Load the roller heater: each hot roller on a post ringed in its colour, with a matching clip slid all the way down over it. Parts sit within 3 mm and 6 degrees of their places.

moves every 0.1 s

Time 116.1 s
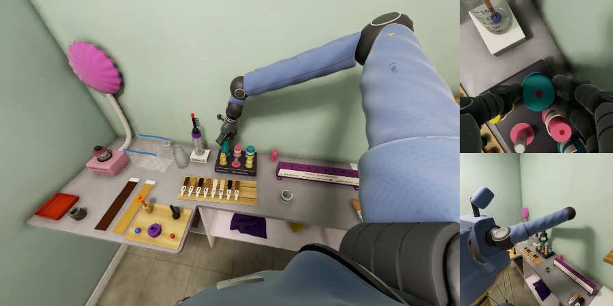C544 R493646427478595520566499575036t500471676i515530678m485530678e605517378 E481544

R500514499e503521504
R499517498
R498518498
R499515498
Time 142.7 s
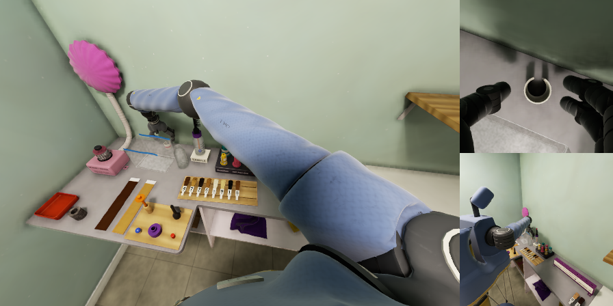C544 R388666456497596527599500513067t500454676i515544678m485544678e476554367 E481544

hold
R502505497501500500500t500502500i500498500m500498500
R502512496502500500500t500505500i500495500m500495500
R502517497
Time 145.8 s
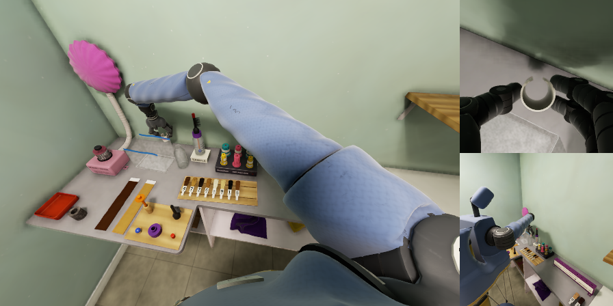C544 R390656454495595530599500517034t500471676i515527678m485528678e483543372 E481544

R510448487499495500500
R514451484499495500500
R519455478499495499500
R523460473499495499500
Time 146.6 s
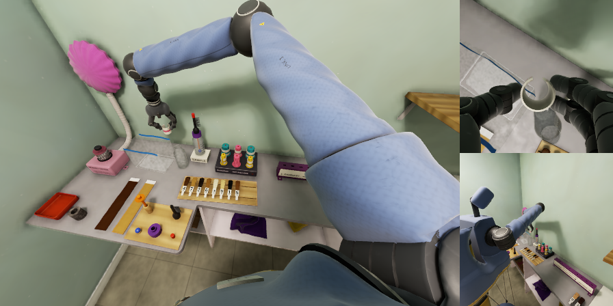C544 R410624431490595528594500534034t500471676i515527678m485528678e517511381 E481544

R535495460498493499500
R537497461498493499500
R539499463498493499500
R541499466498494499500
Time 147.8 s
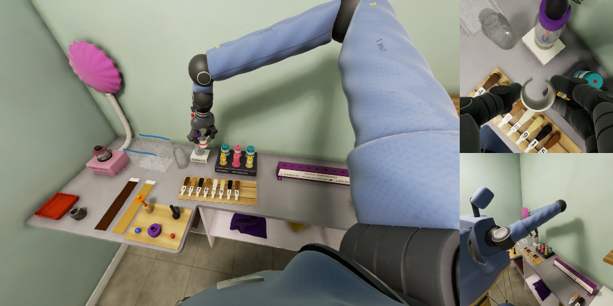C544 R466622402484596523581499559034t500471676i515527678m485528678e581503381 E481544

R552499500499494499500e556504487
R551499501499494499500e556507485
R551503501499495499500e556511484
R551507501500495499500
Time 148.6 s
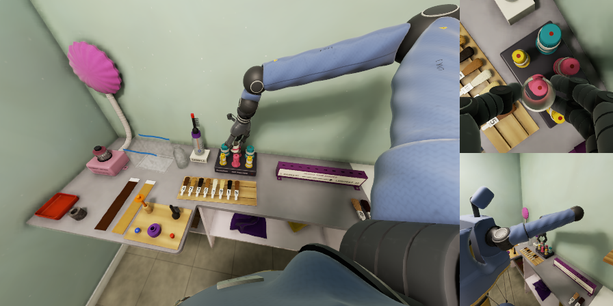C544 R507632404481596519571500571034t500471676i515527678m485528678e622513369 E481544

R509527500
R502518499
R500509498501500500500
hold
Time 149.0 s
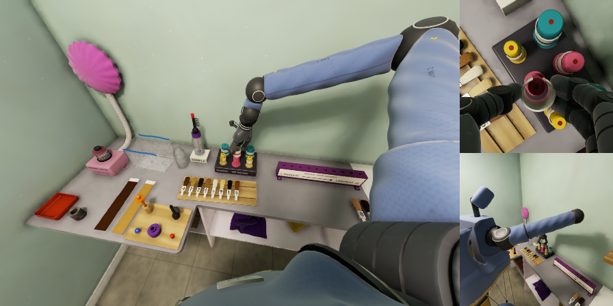C544 R510641404482597519569499572034t500471676i515527678m485528678e624518369 E481544

hold
hold
hold
Rm500485495
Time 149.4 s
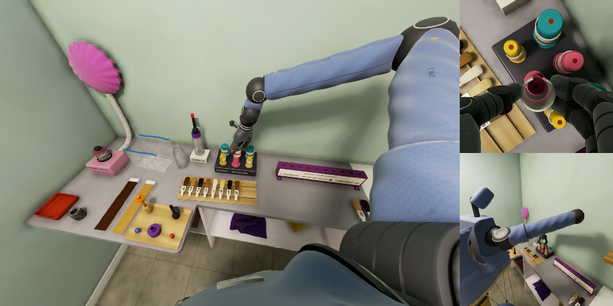C544 R510641404481596519569499572034t500471676i515527678m485528678e625519369 E481544

R498498499
R497498500
hold
hold
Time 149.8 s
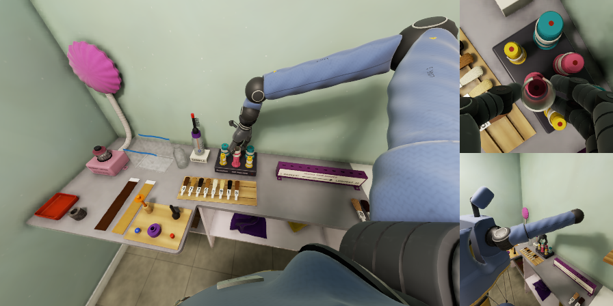C544 R510641405482596519569499572034t500471676i515527678m485528678e624518369 E481544

R499499499
R499503499
R499508499
R499510498
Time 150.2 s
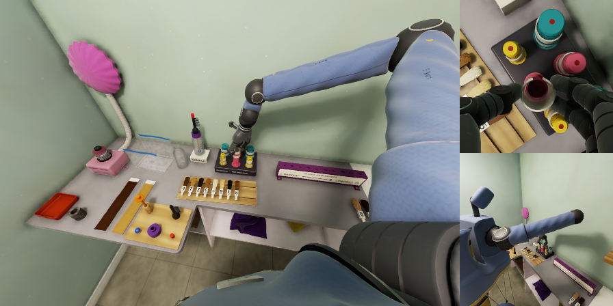C544 R509643405482596519569499572034t500471676i515527678m485528678e624520370 E481544

R499510498
R500512499
R500515498
R500520498e497511504
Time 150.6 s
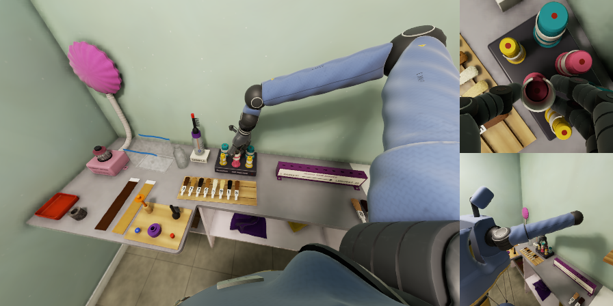C544 R509649405482596519569499572034t500471676i515527677m485528677e623523371 E481544

R499523498e498511504
R499524498
R500523498
R500520498
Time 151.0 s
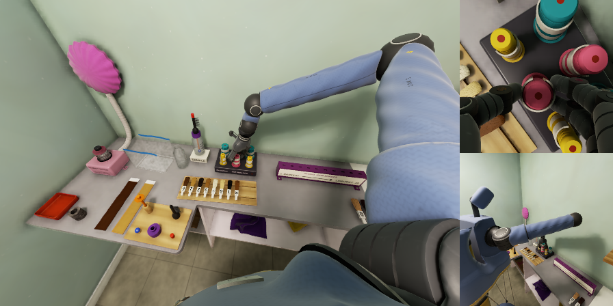C544 R510657405482596519569499572034t500471676i515527678m485528677e621527373 E481544

R500515498
R499509498
hold
hold
hold
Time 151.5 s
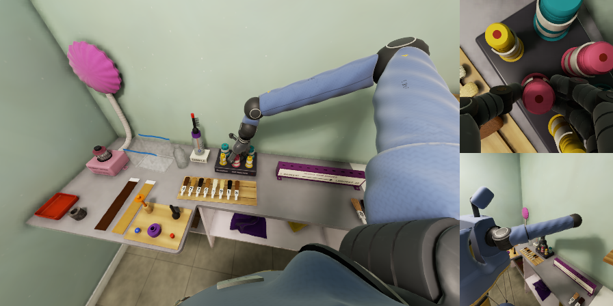C544 R509661405481596519569499572034t500471676i515527678m485528677e621529374 E481544

Rt500509497i500493498m500492498
R500500498t500500499i500499500m500499500
Rt500498500i500501500m500501500
R499500498t500498500i500503500m500503500
Rt500497500i500504500m500504500
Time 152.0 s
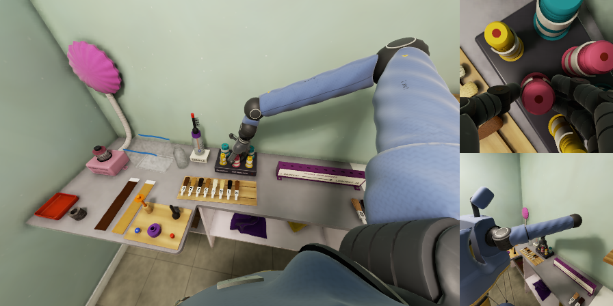C544 R510661405481596519569499572039t500468676i515529678m485531677e621529374 E481544

Rt500495500i500507500m500506500
Rm500504500
R499496499
R499490499t500499500
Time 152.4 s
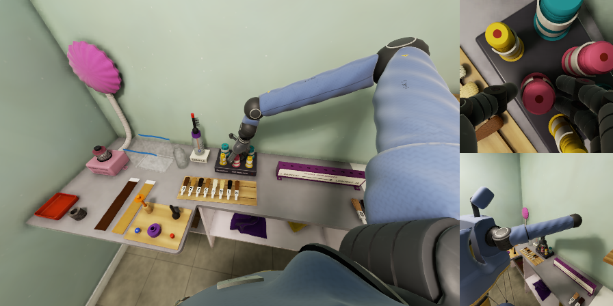C544 R509661405481596519569499572048t500464676i515535678m485535678e621529374 E481544

R499481499t500499501
R499468498e507484493
R500458496e507479491
R502454488e511479488
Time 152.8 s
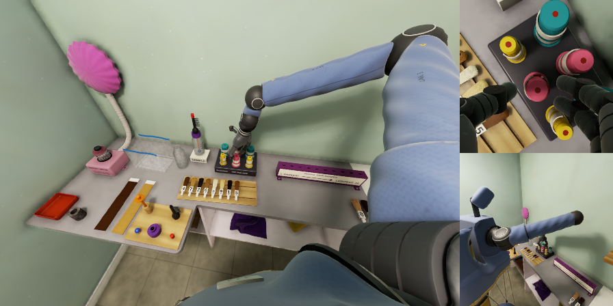C544 R510649404481596519569499572050t500463677i515535678m485535678e623522371 E481544

R505456480e516480485
R507463474
R507471472
R505481477
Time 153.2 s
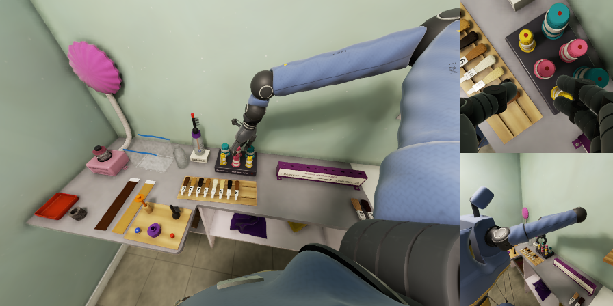C544 R513632394481596520569499572050t500463677i515535678m485535678e629515365 E481544

R503489484
R501495491
hold
hold
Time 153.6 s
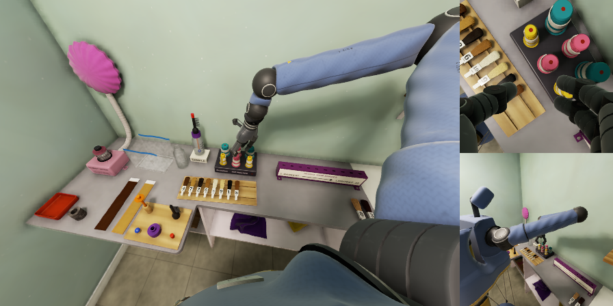C544 R514630391482596519569499572050t500463677i515535678m485535678e631513363 E481544

hold
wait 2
R500498498
hold
hold
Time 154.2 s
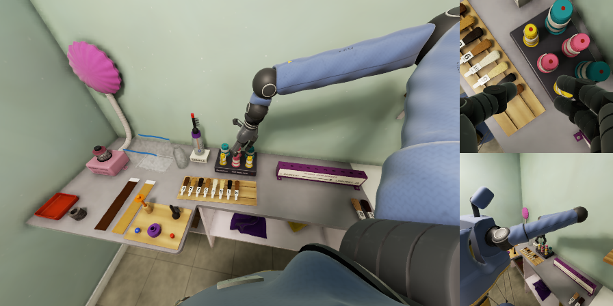C544 R514630390482596519569499572050t500463677i515535678m485535678e631513363 E481544

R499499498
hold
hold
hold
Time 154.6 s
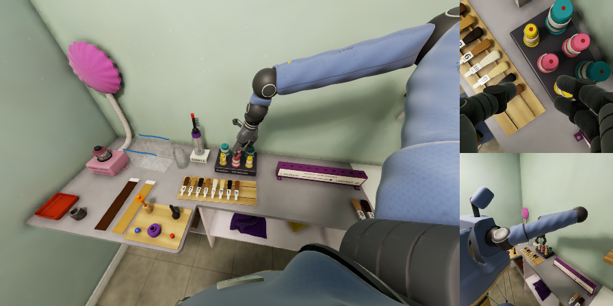C544 R514630390482596519569499572050t500463677i515535678m485535678e631513363 E481544

hold
hold
hold
hold
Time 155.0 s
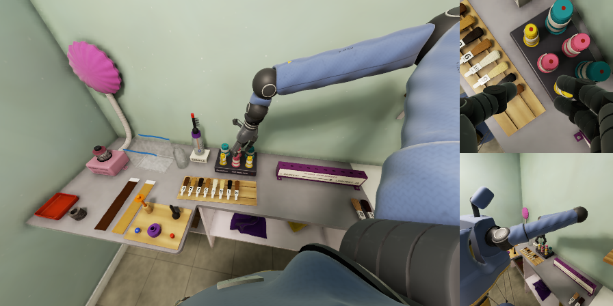C544 R514630390482596519569499572050t500463677i515535678m485535678e631513363 E481544

done
